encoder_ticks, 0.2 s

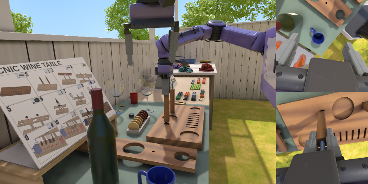R joints 113 25 68 94 -42 -92 85, 505 -67 951, 0 0 -100, 8 -100 0, 21. L joints 152 69 55 110 -20 -117 18, 431 296 1127, 10 -18 -98, -87 -50 0, 94. Torso joints 708. Base. Camera 264 723 1153, 43 -87 -24, -90 -43 -5
3339,2335,2817,3115,1573,998,3015,21,3777,2838,2675,3300,1825,721,2252,94,708,0,0,2048

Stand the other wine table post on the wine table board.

3332,2332,2813,3112,1565,1007,3012,0,3777,2838,2675,3300,1825,721,2252,94,708,0,0,2048
